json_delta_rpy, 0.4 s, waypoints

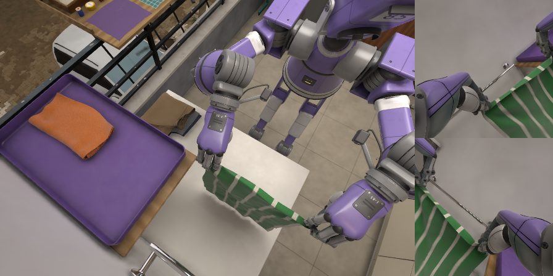R 630 -94 1240, 35 11 -93, 90 22 37, 0, tips 13 39 125, 20 52 126, 4 51 126, -12 47 122. L 630 150 1257, 36 -11 -93, -90 22 -37, 0, tips 14 -45 125, 22 -49 125, 2 -49 127, -13 -47 122. Base. Camera 762 -18 1739, -33 -24 -92, -56 83 -1

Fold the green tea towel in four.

{"right": {"position": {"x": 19.8, "y": 4.1, "z": 0.8}, "rotation": {"roll": 0.1, "pitch": -0.3, "yaw": 0.0}, "thumb": {"thumb_x": 4.0, "thumb_y": 21.7, "thumb_z": -7.8}, "index": {"index_x": -0.6, "index_y": -13.6, "index_z": -4.8}, "middle": {"middle_x": 0.7, "middle_y": -6.1, "middle_z": -3.1}}, "left": {"position": {"x": 19.2, "y": 3.9, "z": 0.5}, "rotation": {"roll": 0.0, "pitch": -0.3, "yaw": 0.1}, "thumb": {"thumb_x": 3.3, "thumb_y": -20.3, "thumb_z": -8.4}, "index": {"index_x": -2.4, "index_y": 12.5, "index_z": -4.9}, "middle": {"middle_x": 2.0, "middle_y": 8.6, "middle_z": -4.5}, "ring": {"ring_x": 0.0, "ring_y": -0.7, "ring_z": 0.0}}, "base": {"forward": 0.0, "left": -0.1, "turn_left": 0.0}}
